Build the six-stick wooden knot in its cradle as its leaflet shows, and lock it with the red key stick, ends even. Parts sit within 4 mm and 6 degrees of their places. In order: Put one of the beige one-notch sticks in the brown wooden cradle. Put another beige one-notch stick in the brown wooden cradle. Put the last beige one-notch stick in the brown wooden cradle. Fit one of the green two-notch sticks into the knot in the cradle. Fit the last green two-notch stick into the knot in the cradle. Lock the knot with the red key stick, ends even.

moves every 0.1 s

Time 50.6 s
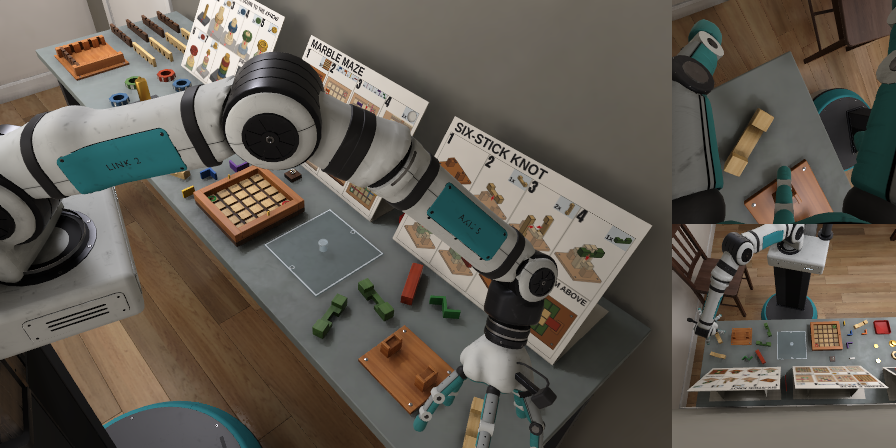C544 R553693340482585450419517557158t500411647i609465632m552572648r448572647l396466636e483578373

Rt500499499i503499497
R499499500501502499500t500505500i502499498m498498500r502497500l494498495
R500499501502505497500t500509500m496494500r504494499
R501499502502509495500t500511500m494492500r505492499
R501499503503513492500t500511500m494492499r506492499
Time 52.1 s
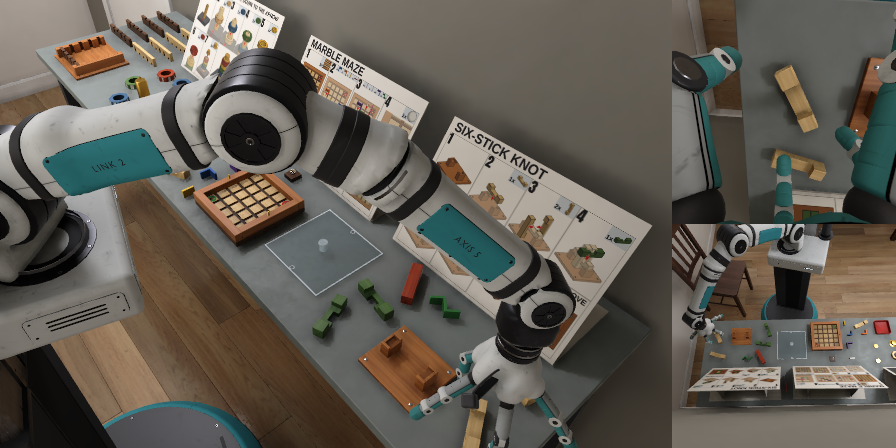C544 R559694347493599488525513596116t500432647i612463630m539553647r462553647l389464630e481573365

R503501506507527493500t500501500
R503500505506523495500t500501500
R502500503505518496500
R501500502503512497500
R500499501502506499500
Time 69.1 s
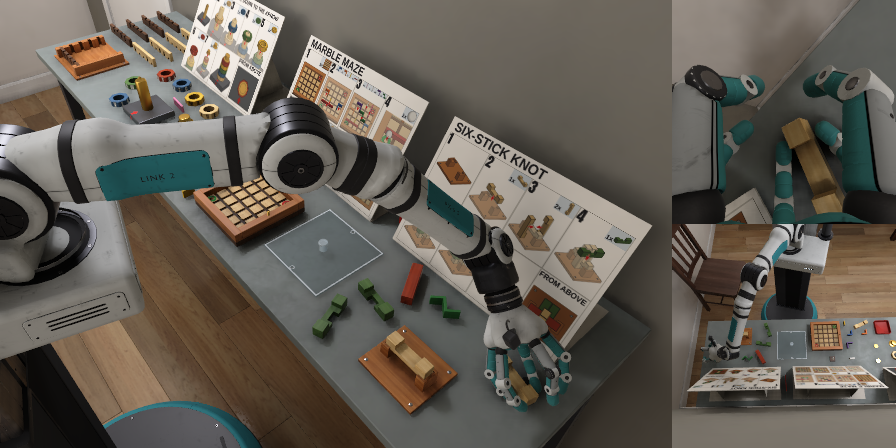C544 R584707363532564430474577559066t500459646i539487646m524533646r476533647l462487647e486603392

hold
hold
Rt500501500i499500500m499499500r501499500l502501499
Rt500505500i495502500m497496500r503496500l506502499
Rt500508500i492503500m495494500r505493500l505502500
Rt500510500i494502500m495492500r503496500l504502500
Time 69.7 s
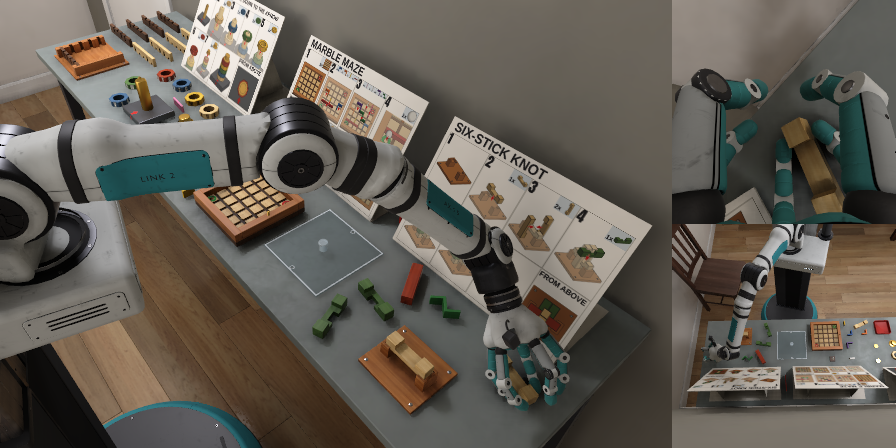C544 R584707363532564430474577559055t500465646i534489647m521529646r479528647l466489646e486603392

Rt500504500i495501500m498497500r503496500l504501500
Rt500504500i496501500m498497500r503497500l505501500
Rt500501499i496501499m498498499r503496499l504501499
hold
Rt500502500i497501499m498498499r502497499l502501499
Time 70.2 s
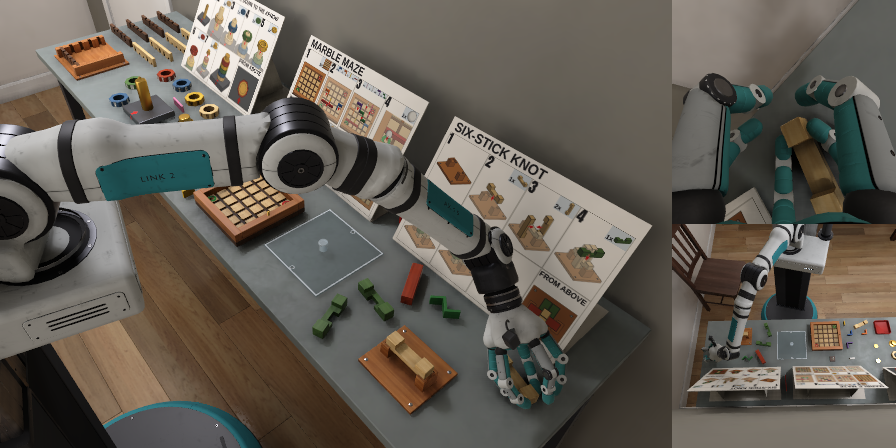C544 R584707363532564430474577559046t500469646i529490646m519525646r481525646l471490646e486603392

hold
Rt500501500
hold
Rt500499500i502500501m499500501r501501500l499500501
Rt500499501
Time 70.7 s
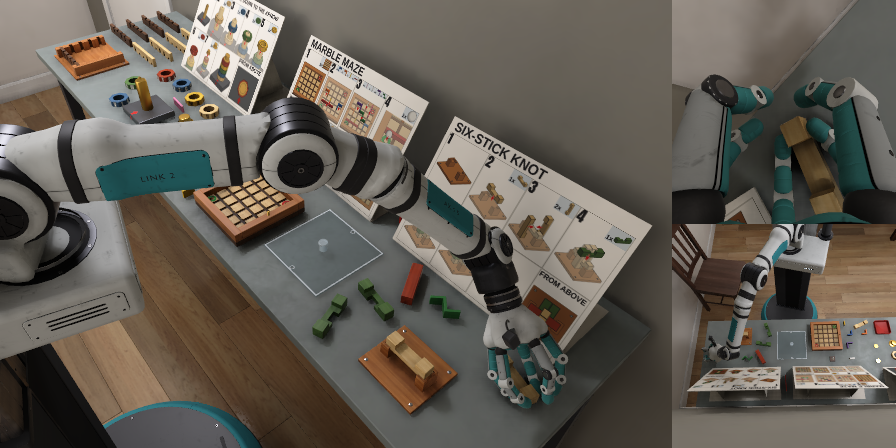C544 R584707363532564430474577559044t500470646i528491646m519525646r481524646l471491646e486603392

R499495500m498500501r501502501
R498490501
R498484503r502501500
R497479504
R497474506
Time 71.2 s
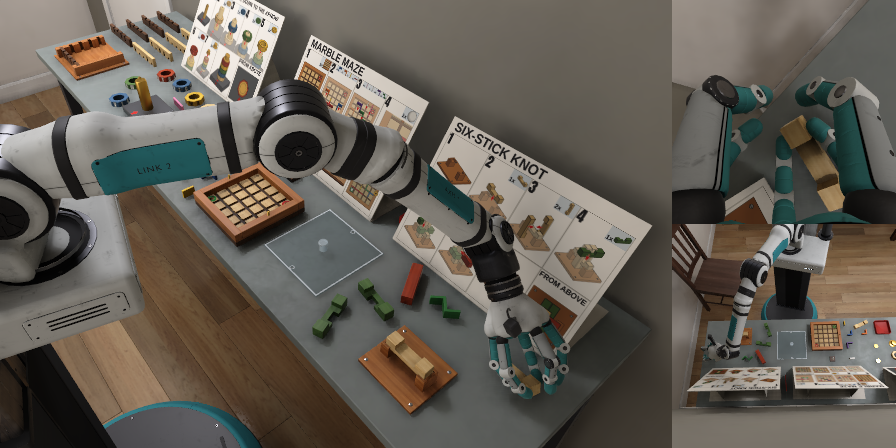C544 R583700365532564430474577559046t500470647i529491646m519525647r481526647l471491646e485597393

R496471507m498499499r502499499
R495470508
R494469510m497499499r503499499
R493469511
R494471511r503499500
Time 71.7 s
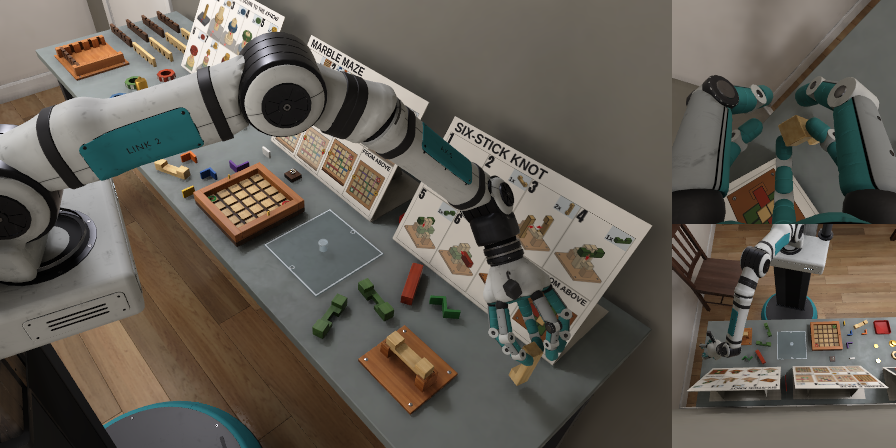C544 R581685370532564430474577559045t500470647i529491646m518525647r482525647l471491646e482582395

R496478507
R497486504
R497493502r503498499
hold
Rm497499499
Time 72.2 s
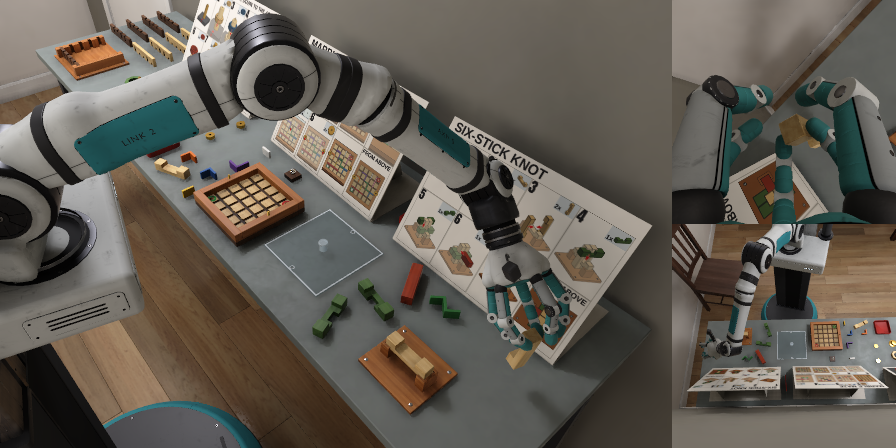C544 R580679373532564430474577559045t500470647i529491646m518525647r482525647l471491646e480577396

hold
hold
R498497500500497502500m496499499r504499498
R496495501501493504500
R493493503502488506500
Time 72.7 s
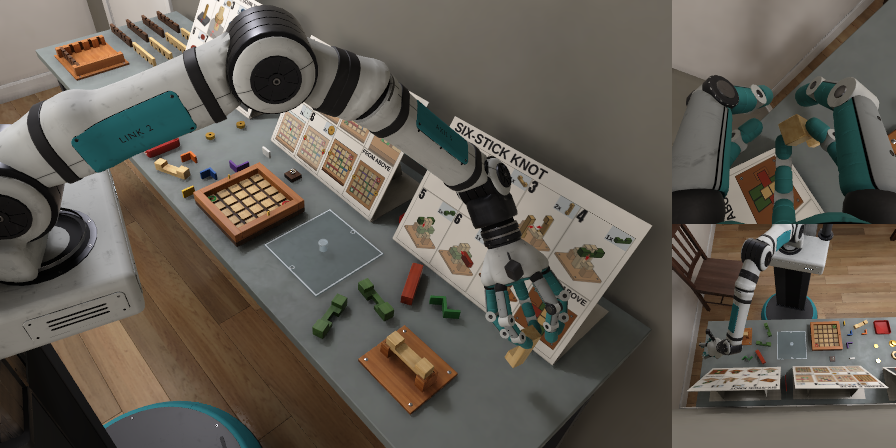C544 R579678373534566433466575557044t500470647i529491646m518524647r482524646l471491646e479575396

R490492504503483508500m496500499
R486491505504478509500
R482491506504473510500
R480491507504471510500
R479492508505470509500
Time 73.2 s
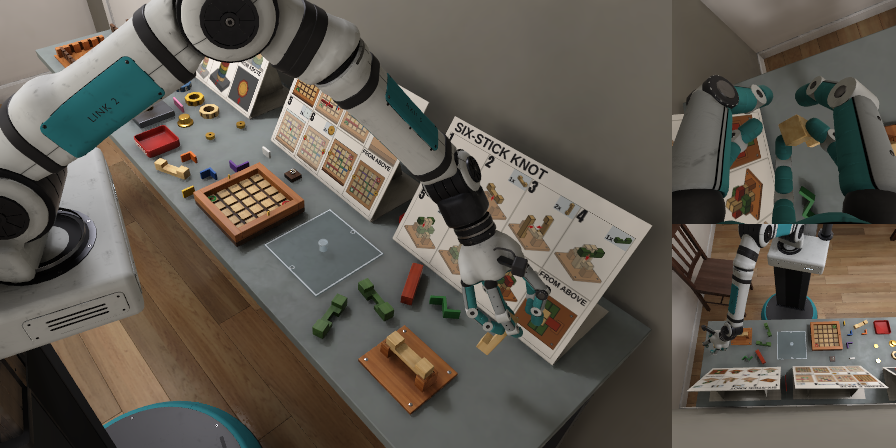C544 R571674378548577458431563536044t500470647i529491646m518525647r482524646l471491646e470556390

R479494508505469508500
R478496507505469506500r504500500
R478497508506469504500m496499498
R478497507506470502500
R483498505505477501500
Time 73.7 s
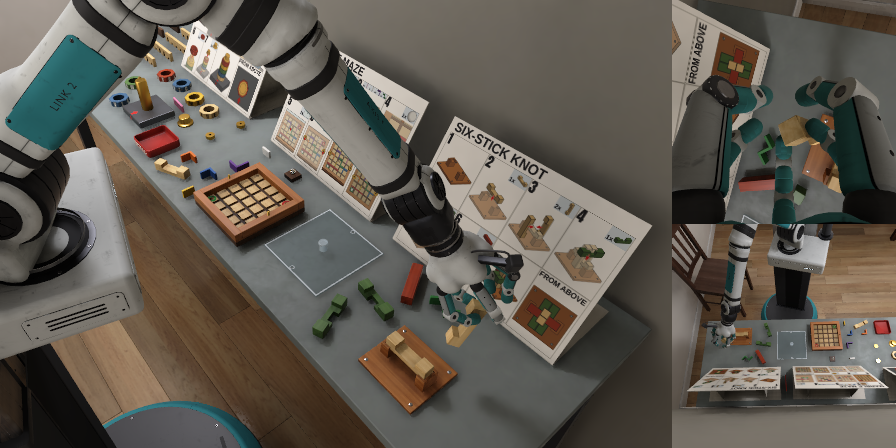C544 R559672383555583495416555496045t500470647i529491646m518524646r482525647l471491646e460542381

R488500503503485500500
R491501502503488499500
R491500502503489499500m496499500
R491499502502489498500r505499499
R488499503503485497500
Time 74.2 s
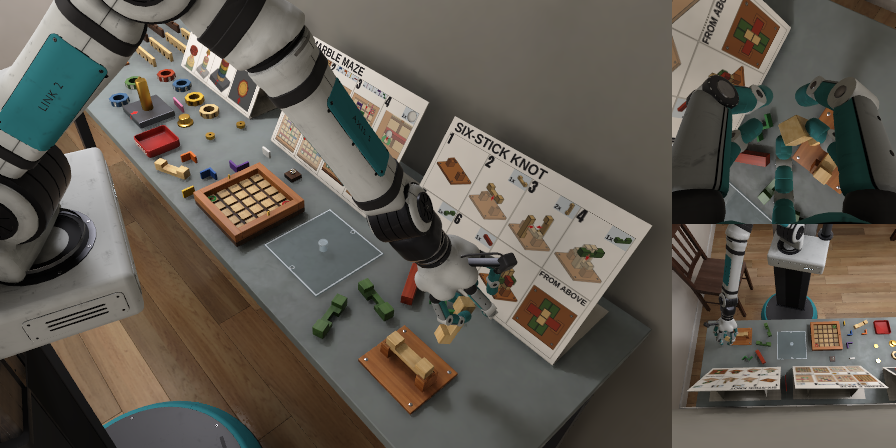C544 R556672385556583510420556481045t500470647i529491646m518525647r482525647l471491646e458540377

R481500506505478494500
R478501506506475492500r505498498
R480503505506477491500
R484508505506481492500
R488513504504487494500
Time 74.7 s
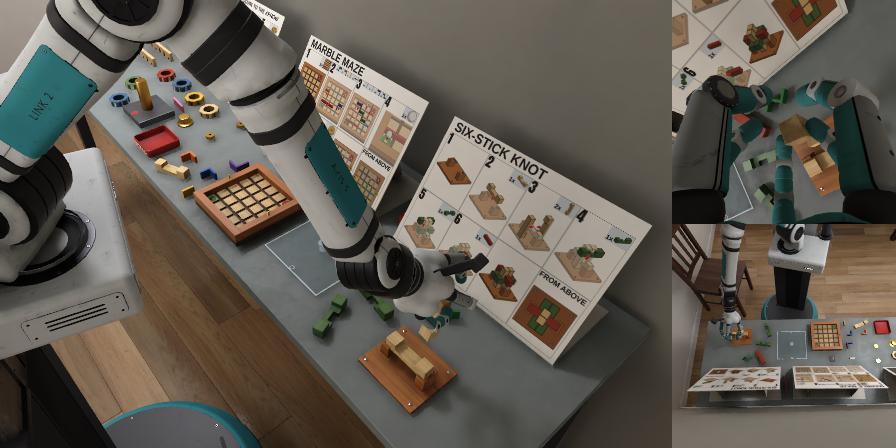C544 R545674390556572542442570457044t500470647i529491646m518524647r482524646l471491646e459541369

R493516502503492496500
R496517500
R498514499m495500499r504499499
R498509500
R498505500
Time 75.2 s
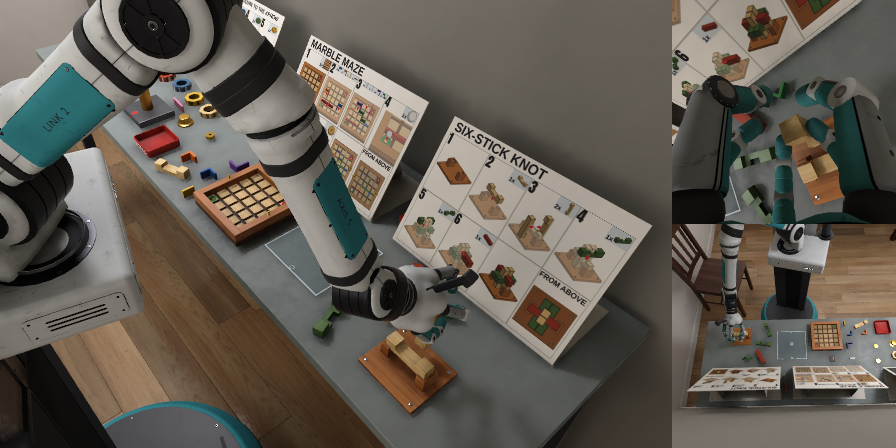C544 R544682390556569546446572456044t500470647i529491646m518525647r482524647l471491646e464547367

R499502500m495499498
Rr504500499
hold
hold
Rm495500499
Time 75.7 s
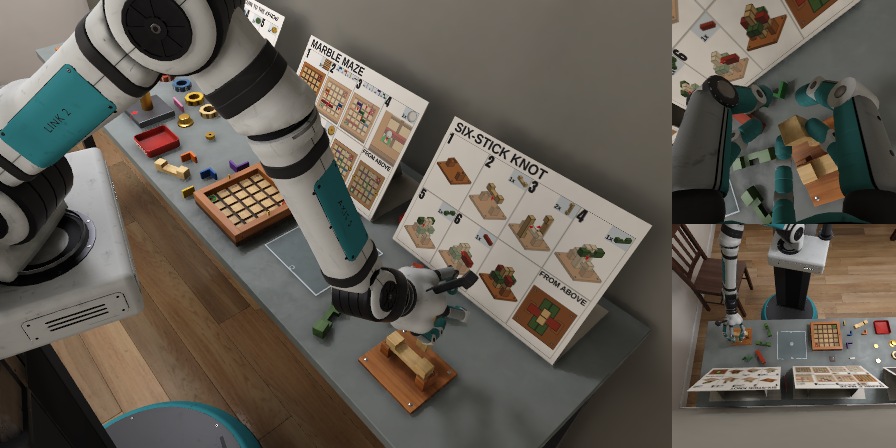C544 R544682390556569546446572456044t500470647i529491646m518524646r482525647l471491646e465547367

Rr505499499
R498499499
R497501498501499498500
R494503496503499496500
R491506493505499495500
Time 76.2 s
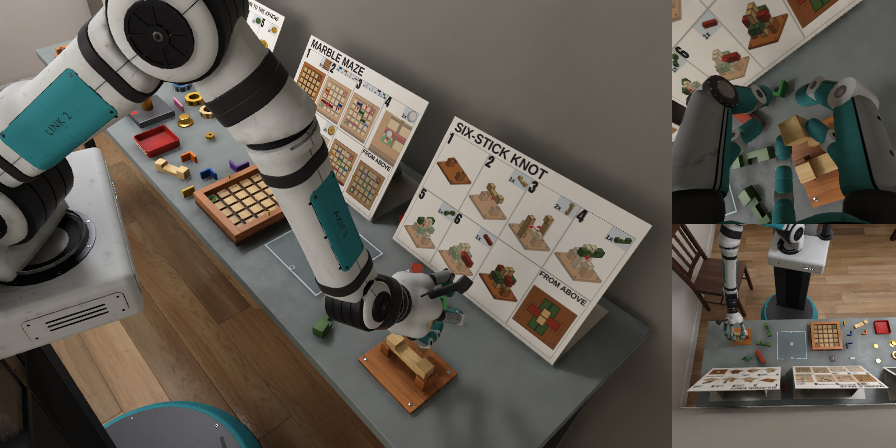C544 R543683389557566548449575458044t500470647i529491646m518524646r482525647l471491646e465548366

R490507491505498494500
R491508492505498494500
R493507494504499495500r506499498
R495507497
R497505499
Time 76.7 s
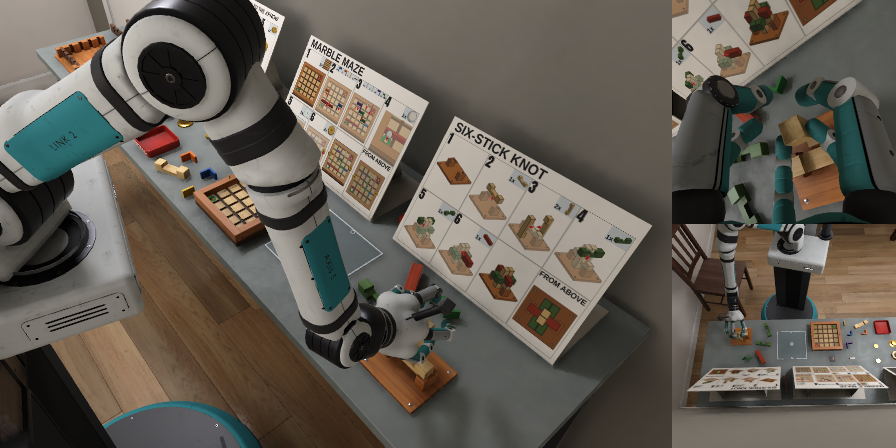C544 R539687386561558554456581462044t500470647i529491646m518525646r482524646l471491646e469554360

R499504500m495500500
R499502500
Rm495499499
hold
hold
Rt500498500i502499500m497502499r504502499l498499500
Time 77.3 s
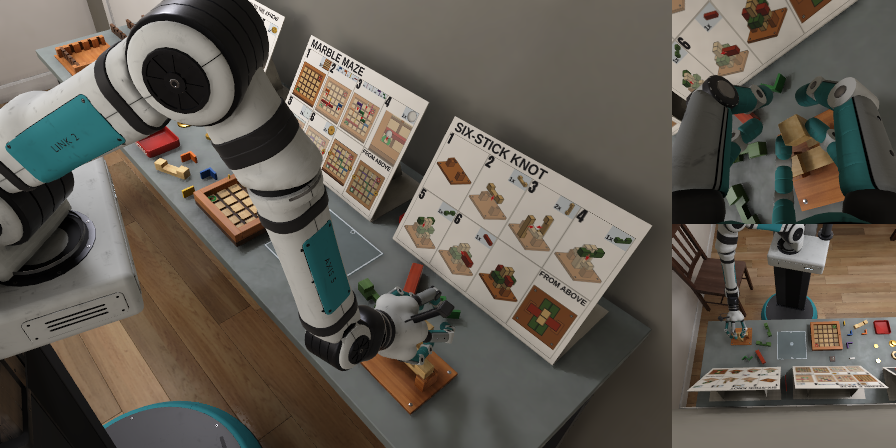C544 R539688386561558553456581462044t500470647i529491646m518524647r482524646l471491646e470555359

Rt500494500i506498500m499506499r501506499l495498500
Rt500491500i509497500m502509499r498510500l492497500
Rt500490500i509497500m504512499r496512500l491497500
Rm505511500r495511500
R499499500500500499500m505505500r495505500
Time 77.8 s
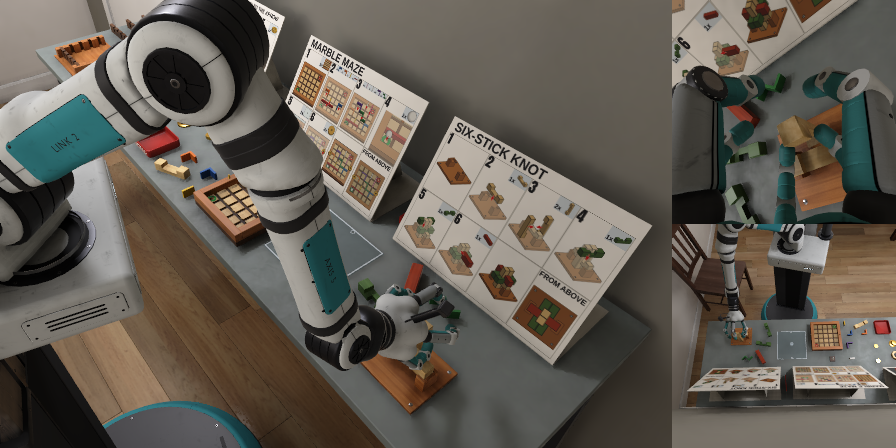C544 R539688386561558554456581462066t500459647i538488646m521535646r479536646l462488646e470555359

Rm503499501r497499501
R499499500r498497501
hold
hold
R499499500498502502500t500498500i503499500m502501500r499501500l497499500
R499499500495505505500t500494500i506498500m504504500r497504500l494498500
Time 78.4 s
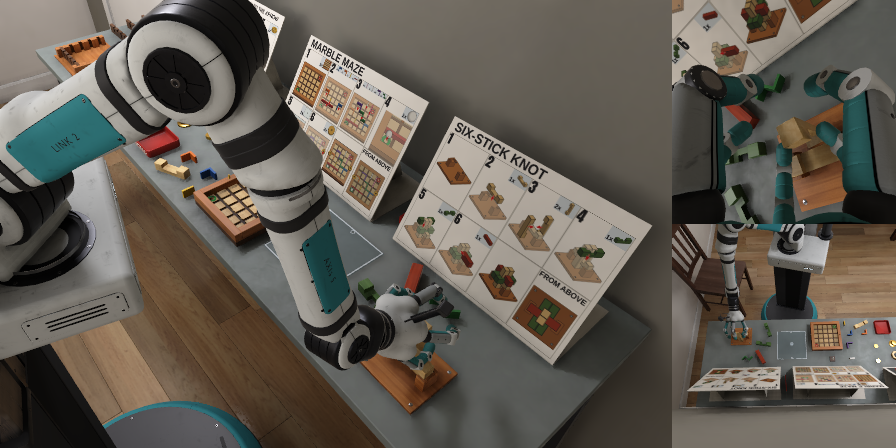C544 R539689386562558553456581462069t500458647i540487646m524535647r475535647l460487647e470555360

R498499499492509509500t500491500i509497500m506507500r495507500l491497500
R497500499490513512500t500489500i510496500m506509500r493509500l490497500
R497500499488515514500t500489500i511496500m507509500r493509500l489496500
R496500498488516515500t500489500i512496500m507510500r493510500l489496500
R496499498490517515500t500489500i512496500m507510500r493510500l488496500
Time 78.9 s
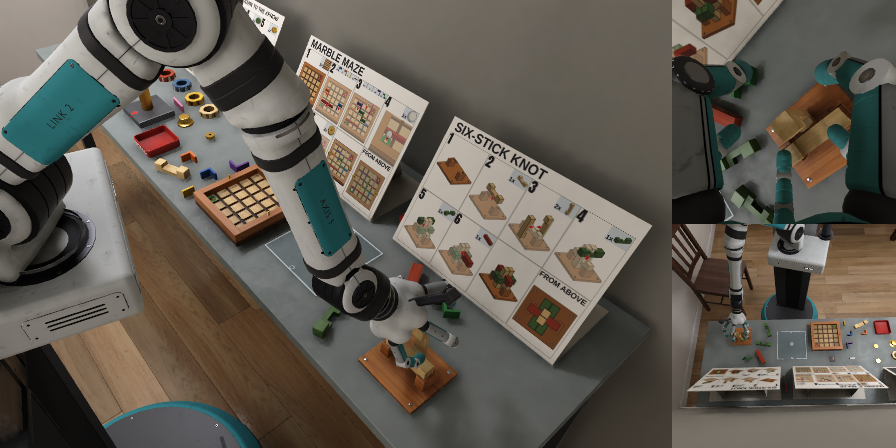C544 R538690385555580525430560462098t500442647i554482647m534546647r467546647l446482647e464546371

R496499499491518516500t500489500i512496500m507510500r493510500l488496500
R496500499491519516500t500492500
R497500499491520515500
R497500498492520513500
R498499497492521511500r499501500
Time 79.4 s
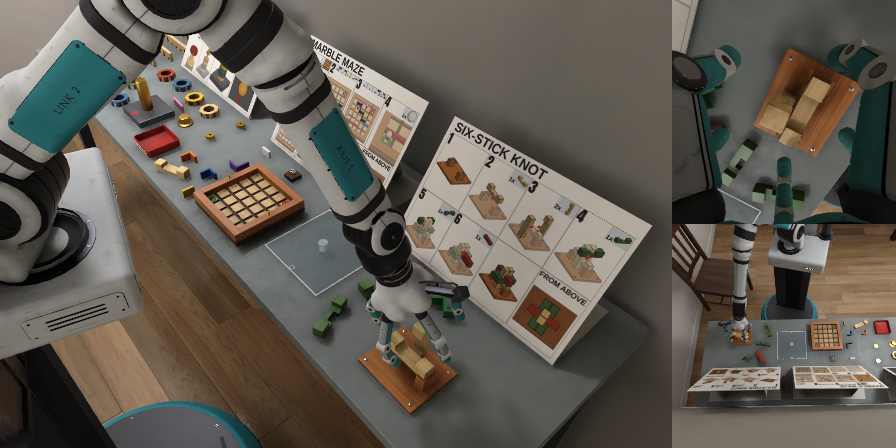C544 R536690383536593498408535482121t500431647i566479647m540556647r460555647l435478647e462544381

R498499497492521511500
R498500497493521512500
R498501497495521512500
R498501497496522512500
R498500498498522513500
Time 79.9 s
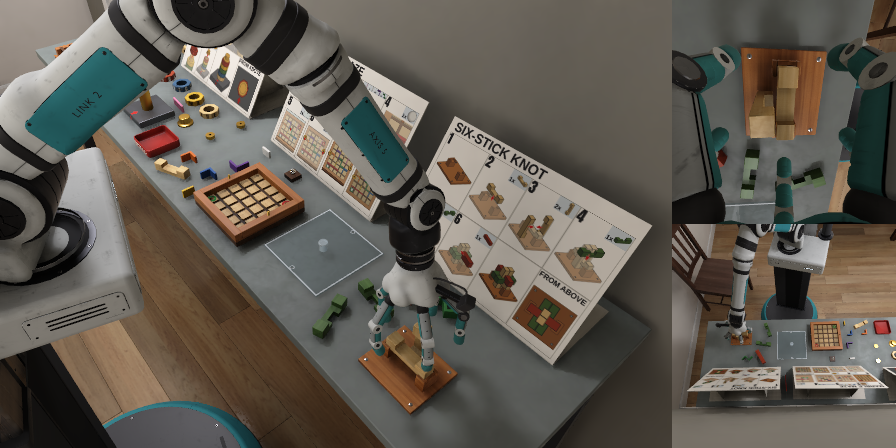C544 R534691381506597476403511522122t500431647i566478647m540556647r459556647l434478647e467551386

R498501498500521513500
R497503497501519512500
R497505497501516511500
R497510497501511507500
R497515497501507504500
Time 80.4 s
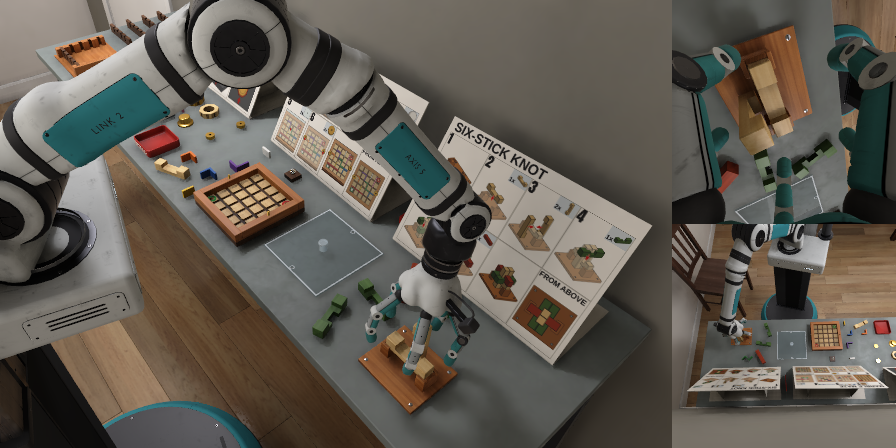C544 R532694380478595479415492552122t500431647i566478647m540556647r459556647l434478647e475561385

R496518497
R497518497
R497514498
R498509499
R498504499
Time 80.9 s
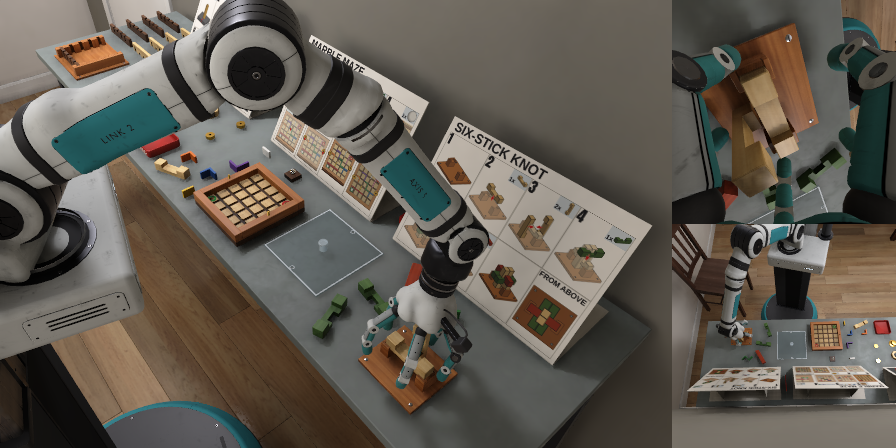C544 R531702379476595480417490554122t500431647i566478647m540556647r459556647l434478647e478567384

hold
hold
hold
R497499499
R494499499
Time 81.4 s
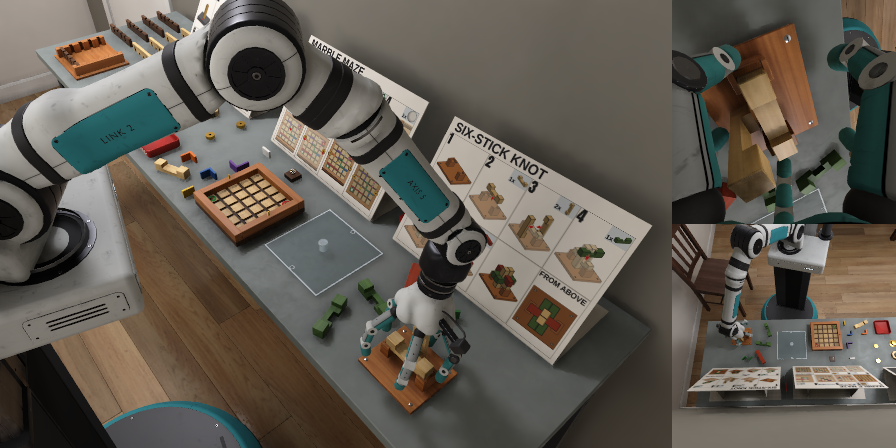C544 R530703379476595480417491554122t500431647i566478647m540556647r459556647l434478647e478567384

R493499497
R494499496
R494499495
R494500494
R495500494
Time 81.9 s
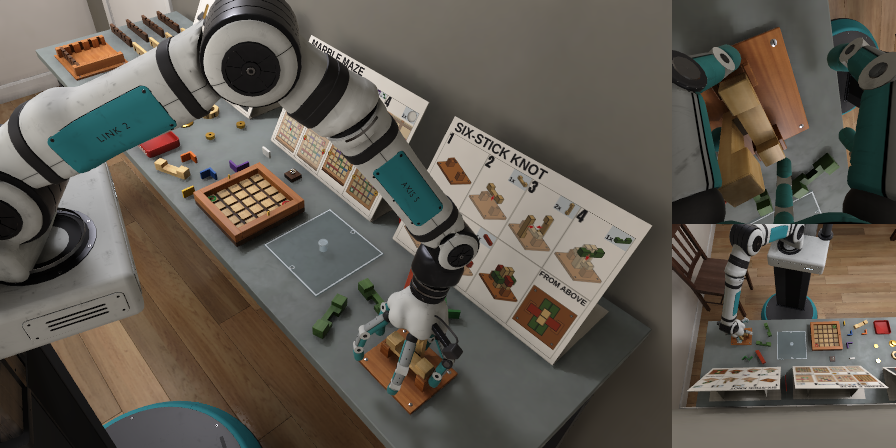C544 R527703377476595480417491554122t500431647i566478647m540556647r459556647l434478647e477565383

R496500495
R496499496
R497499497
R498499498
hold
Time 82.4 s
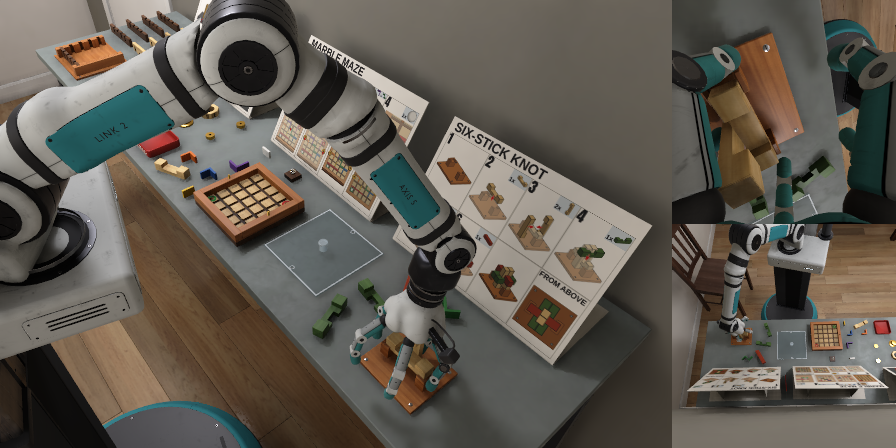C544 R526703375476595480417491554122t500431647i566478647m540556647r459556647l434478647e477564382

hold
R500499500
R502499502
R504500504
R505500504
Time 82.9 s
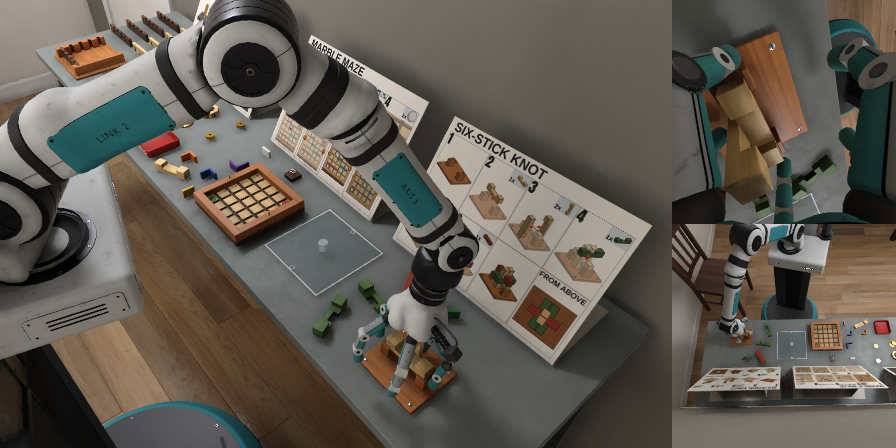C544 R527703376476595480417491554122t500431647i566478647m540556647r459556647l434478647e477565382

R504499503
R502498503
R500496501
R500493500
R500485499
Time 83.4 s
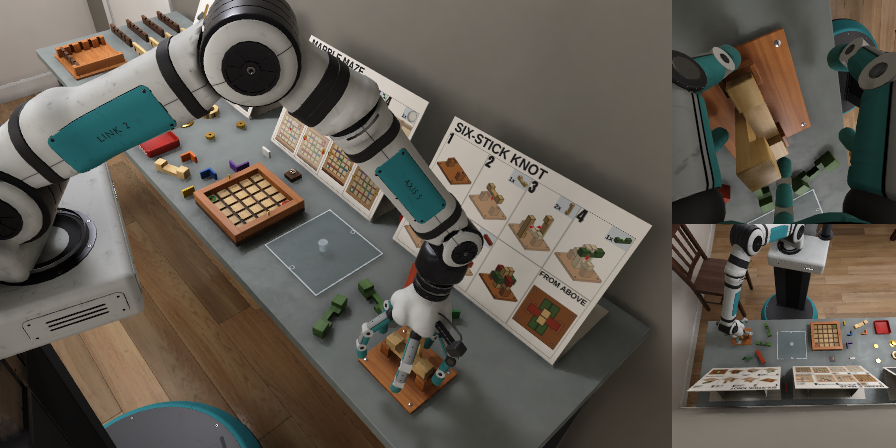C544 R529701377476595480417491554122t500431647i566478647m540556647r459556647l434478647e477565383

R499477500
R499470500
R499466500
R499465499
R499467499
